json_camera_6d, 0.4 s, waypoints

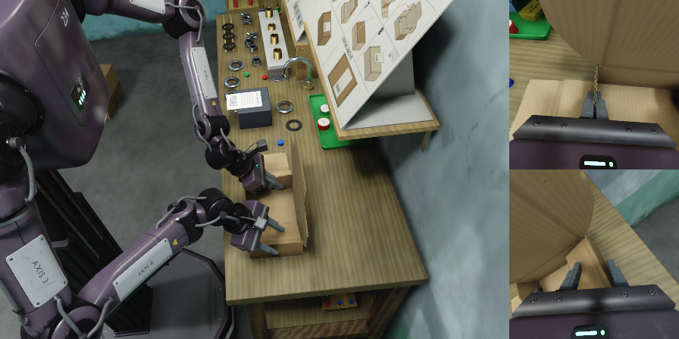R 52 173 955, 66 45 60, -30 89 -33, 48. L 67 43 1113, 73 39 56, 6 78 -63, 2. Base. Camera 916, -8 -63 -77
{"right": {"position": [0.052, 0.173, 0.955], "rotation": [0.688, -0.035, -0.725, -0.304, 0.893, -0.332], "gripper": 0.048}, "left": {"position": [0.067, 0.043, 1.113], "rotation": [0.679, -0.493, -0.545, 0.059, 0.775, -0.629], "gripper": 0.002}, "base": [0.000, 0.000, 0.000]}

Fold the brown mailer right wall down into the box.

{"right": {"position": [0.057, 0.183, 0.969], "rotation": [0.763, -0.277, -0.584, -0.102, 0.841, -0.532], "gripper": 0.040}, "left": {"position": [0.068, 0.045, 1.116], "rotation": [0.678, -0.484, -0.553, 0.065, 0.789, -0.611], "gripper": 0.000}, "base": [0.000, 0.000, 0.000]}
